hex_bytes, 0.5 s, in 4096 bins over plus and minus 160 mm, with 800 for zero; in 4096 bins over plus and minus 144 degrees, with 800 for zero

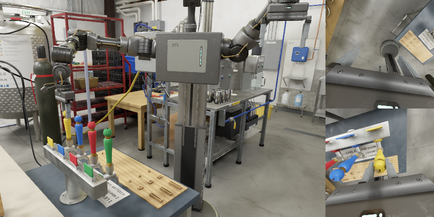R -467 325 1059, 0 100 0, -72 0 69, 31. L 392 -16 773, 0 100 0, -95 0 31, 110. Base. Camera 655, 0 26 97, 100 -1 0

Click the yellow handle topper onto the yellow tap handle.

80280276A8008008009D6800800800800800800000800800800
